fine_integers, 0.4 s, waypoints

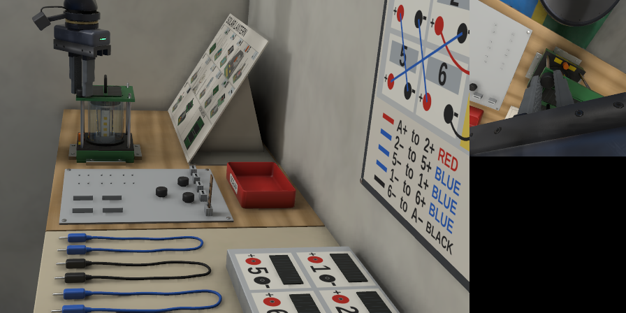R 393 -24 953, 0 0 -100, -71 71 0, 20. Base. Camera 425 -1414 1283, 19 93 -31, 98 -18 7
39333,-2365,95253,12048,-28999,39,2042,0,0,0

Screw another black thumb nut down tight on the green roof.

39333,-2365,95253,12005,-29018,64,3542,15,2,-10
